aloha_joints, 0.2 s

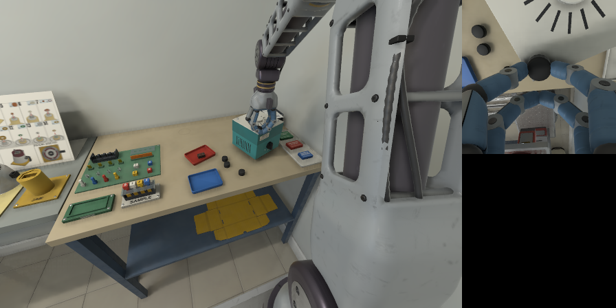R joints 15 21 101 0 58 80, 821 -132 169, 0 0 -100, -8 -100 0, 21, tips 18 -18 146, 18 19 146, -18 5 142, -18 -6 142. Torso joints 319. Base. Head -19 39. Camera 321 162 502, 74 -26 -63, -33 -94 0
[0.253, 0.358, 1.763, 0.002, 1.020, 1.398, 0.17, 0.018, -0.018, 0.146, 0.018, 0.019, 0.146, -0.018, 0.005, 0.142, -0.018, -0.006, 0.142, 0.319, 0.000, 0.000, 0.000, -0.334, 0.677]

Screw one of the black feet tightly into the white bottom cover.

[0.245, 0.356, 1.766, 0.002, 1.018, 1.659, 0.05, 0.019, 0.001, 0.138, 0.018, -0.006, 0.135, -0.018, -0.006, 0.136, -0.018, 0.006, 0.136, 0.319, 0.000, 0.000, 0.000, -0.335, 0.677]
